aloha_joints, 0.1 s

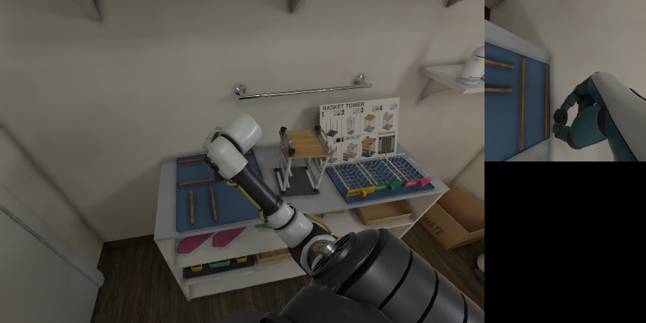R joints 14 28 123 14 -90 -19, 475 -377 318, 17 -47 -87, 94 34 0, 10, tips 15 30 124, 15 65 125, 7 45 63, -10 43 56, -22 42 51. Torso joints 459. Base. Head -43 43. Camera 54 -60 786, 53 -50 -68, -68 -73 0
[0.239, 0.488, 2.144, 0.238, -1.577, -0.336, 0.10, 0.015, 0.030, 0.124, 0.015, 0.065, 0.125, 0.007, 0.045, 0.063, -0.010, 0.043, 0.056, -0.022, 0.042, 0.051, 0.459, 0.000, 0.000, 0.000, -0.751, 0.750]

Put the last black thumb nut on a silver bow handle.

[0.238, 0.490, 2.144, 0.240, -1.576, -0.335, 0.00, 0.016, 0.040, 0.121, 0.017, 0.056, 0.123, 0.007, 0.045, 0.063, -0.010, 0.044, 0.055, -0.021, 0.042, 0.051, 0.459, -0.022, -0.025, 0.030, -0.749, 0.748]
